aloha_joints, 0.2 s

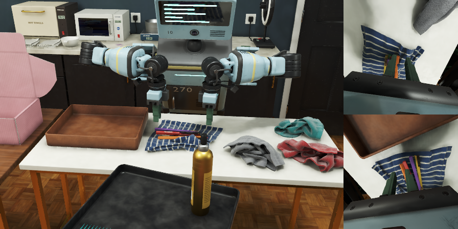R joints 149 33 -99 106 109 -88 -11, 490 -128 901, 1 0 -100, -99 14 -1, 23. L joints 145 25 -94 100 107 -91 -23, 498 77 902, 1 0 -100, 99 -13 1, 23. Torso joints 261. Base. Camera 1674 38 1477, -90 -8 -43, -9 100 1
[2.523, 0.433, -1.639, 1.743, 1.863, -1.589, -0.397, 0.21, 2.597, 0.581, -1.728, 1.851, 1.900, -1.539, -0.195, 0.20, 0.261, 0.000, 0.000, 0.000]

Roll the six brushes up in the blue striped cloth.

[2.539, 0.456, -1.634, 1.833, 1.883, -1.581, -0.332, 0.21, 2.625, 0.594, -1.723, 1.955, 1.926, -1.522, -0.109, 0.20, 0.261, 0.000, 0.000, 0.000]
